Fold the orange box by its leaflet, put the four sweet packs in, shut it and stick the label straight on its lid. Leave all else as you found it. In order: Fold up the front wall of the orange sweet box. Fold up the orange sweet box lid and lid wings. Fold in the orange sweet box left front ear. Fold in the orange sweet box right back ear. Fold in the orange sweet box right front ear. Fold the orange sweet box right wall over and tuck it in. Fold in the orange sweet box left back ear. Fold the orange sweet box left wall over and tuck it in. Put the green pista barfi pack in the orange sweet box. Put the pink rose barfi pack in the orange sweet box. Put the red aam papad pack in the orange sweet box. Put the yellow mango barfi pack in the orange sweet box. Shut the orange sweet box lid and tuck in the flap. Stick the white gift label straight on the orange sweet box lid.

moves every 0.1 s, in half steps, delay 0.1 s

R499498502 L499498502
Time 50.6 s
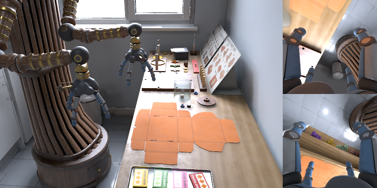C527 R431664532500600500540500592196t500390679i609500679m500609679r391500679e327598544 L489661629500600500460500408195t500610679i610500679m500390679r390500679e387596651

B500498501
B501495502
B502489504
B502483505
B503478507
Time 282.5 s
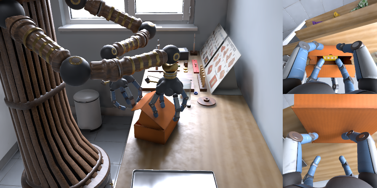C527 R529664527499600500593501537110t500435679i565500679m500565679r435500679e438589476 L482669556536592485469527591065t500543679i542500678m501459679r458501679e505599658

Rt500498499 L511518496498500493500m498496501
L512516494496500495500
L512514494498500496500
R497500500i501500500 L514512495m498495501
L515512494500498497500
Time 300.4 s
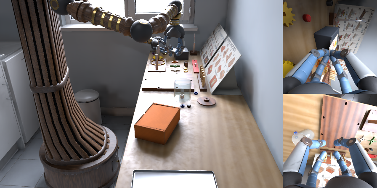C527 R548637665500600500566500575044t500468679i531500679m500532679r469500679e497579574 L557678810591537481538440570004t500511678i511499678m501487677r489500679e398609826

L496478499
L491460498
L486440499i484502490
L483418502t500492496i490502494m500508496r512501493
L484406501500500500500
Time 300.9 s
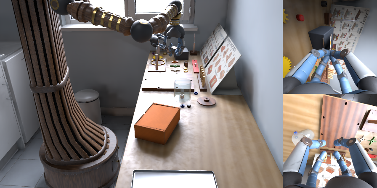C527 R548637665500600500566500575044t500468679i531500679m500532679r469500679e497579574 L555666810591537482538440570003t500510678i510499678m500487677r490499678e395597833

L491402498t500491495r513501492
L500398497t500492495r513501493
L505398496t500491495i488503493m500510495r514501492
L508400496t500492495i489503494m500508496r513501493
L508400496
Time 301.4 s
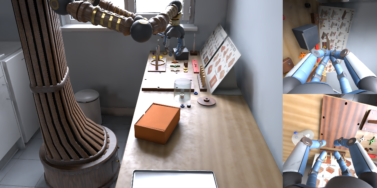C527 R548637665500600500566500575044t500468679i531500679m500532679r469500679e497579574 L555641810591537482538440570003t500510679i510499678m500487677r490499679e396576840

L508402496
L506414495
L505430496
L502460497
L500486497
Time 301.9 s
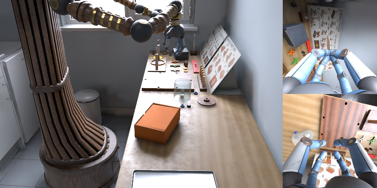C527 R548637665500600500566500575044t500468679i531500679m500532679r469500679e497579574 L557619810591537482538440570004t500510678i510499678m500487677r490499679e399553843

hold
hold
hold
hold
L497498498
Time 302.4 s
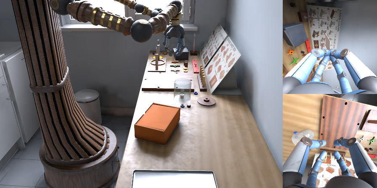C527 R548637665500600500566500575044t500468679i531500679m500532679r469500679e497579574 L557619810591537482538440570004t500510678i510499678m500487677r490499679e399551843

hold
L497498498
hold
hold
B500497497
B500489487
